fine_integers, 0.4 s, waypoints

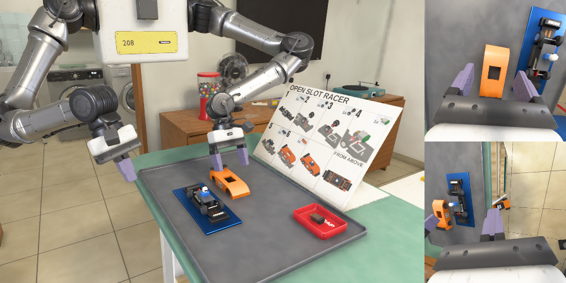R 491 -184 144, 34 25 -91, 15 -97 -21, 0. L 439 116 82, 42 0 -91, -1 -100 0, 76. Base. Camera 1071 -290 440, -82 45 -36, 48 88 0
49100,-18364,14426,-28516,-1634,-5286,0,43928,11624,8190,30679,-168,6728,7594,0,0,0

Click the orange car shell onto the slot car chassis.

49130,-18423,14444,-28527,-1635,-5290,104,43966,11443,2571,30666,-161,6731,7594,2,10,0
